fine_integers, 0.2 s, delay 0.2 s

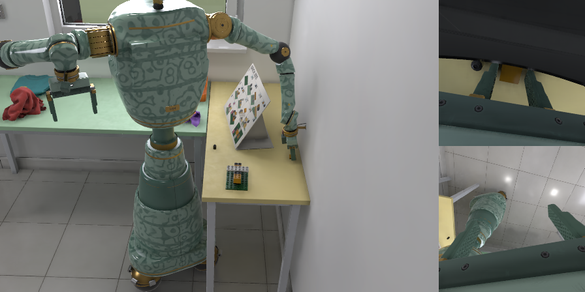R 361 -391 527, 1 0 -100, 0 -100 0, 110. L 233 560 17, 8 17 -98, 88 -47 -1, 44. Base. Camera 1621 -495 1233, -74 36 -57, 42 91 2
36127,-39080,52742,-31367,-24,-103,11000,23322,56001,1687,-25972,-15484,-2469,4364,0,0,0

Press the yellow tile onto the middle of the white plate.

36120,-39078,52743,-31365,-23,-99,11000,23252,55984,1652,-25972,-15472,-2479,364,-6,6,3
